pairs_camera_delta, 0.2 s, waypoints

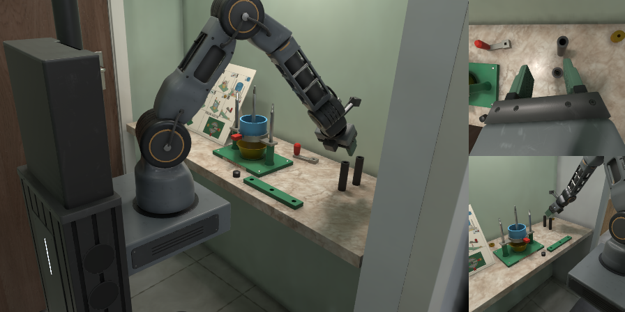R 309 -29 1211, 41 44 80, 79 27 -55, 54. Base. Camera 591, 2 -92 -40

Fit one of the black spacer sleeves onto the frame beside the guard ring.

position x=+11 y=+16 z=-9 rotation rx=-0.1 ry=+1.4 rz=+0.5 | base forward=+0 left=+0 turn_left=+0.0
